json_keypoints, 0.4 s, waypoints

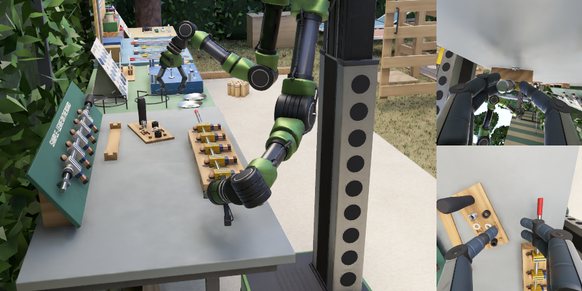R 460 -378 986, 0 0 -100, -100 0 0, 38, tips 0 -28 145, 12 27 147, -12 27 147. L 369 414 874, -19 -85 -49, 98 -20 -4, 31, tips 0 25 145, 12 -23 146, -12 -23 147. Base. Camera 566 1732 1514, -12 -93 -35, -99 14 -3
{"right": {"points": [460.9, -377.8, 1106.2, 489.4, -377.7, 986.1, 431.6, -377.8, 986.3], "thumb": [0.0, -27.9, 145.0], "index": [11.5, 26.9, 146.6], "middle": [-11.5, 27.0, 146.7]}, "left": {"points": [392.0, 515.7, 933.5, 393.8, 408.8, 873.4, 344.3, 418.9, 875.2], "thumb": [0.0, 24.5, 145.4], "index": [11.5, -23.0, 146.4], "middle": [-11.5, -23.4, 146.8]}, "base": [0.0, 0.0, 0.000]}

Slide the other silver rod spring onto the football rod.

{"right": {"points": [460.9, -377.8, 1106.3, 489.5, -377.6, 986.2, 431.5, -377.7, 986.4], "thumb": [0.0, -27.2, 144.9], "index": [11.5, 26.5, 147.1], "middle": [-11.5, 27.5, 147.4]}, "left": {"points": [445.5, 503.8, 999.0, 446.8, 405.6, 925.6, 397.9, 419.6, 923.6], "thumb": [0.0, 24.2, 145.3], "index": [11.5, -23.4, 146.3], "middle": [-11.5, -23.8, 146.7]}}
